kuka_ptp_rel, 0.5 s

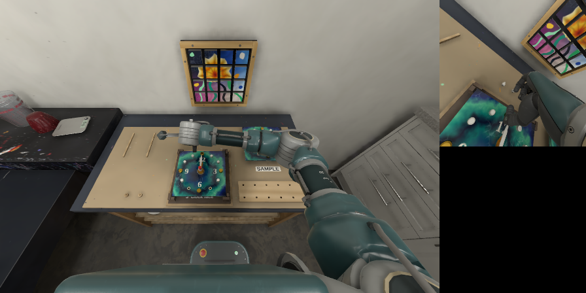R joints 66 13 -86 95 30 -84 82, 539 111 904, 0 0 -100, 100 3 0, 20, tips 17 22 107, 17 71 108, 6 43 74, -10 40 66, -21 39 60. Torso joints 743. Base. Head 0 54. Camera 127 -2 1455, 59 0 -81, 0 -100 0

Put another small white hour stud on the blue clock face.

PTP_REL {A1 2.04, A2 5.41, A3 -0.04, A4 -2.74, A5 6.76, A6 16.28, A7 -18.77}
GRIP(15.9)
SET_thumb({thumb_x -0.1, thumb_y -0.8, thumb_z -0.1})
SET_index({index_x -0.1, index_y 0.0, index_z -0.2})
SET_torso({t1 -1.0})
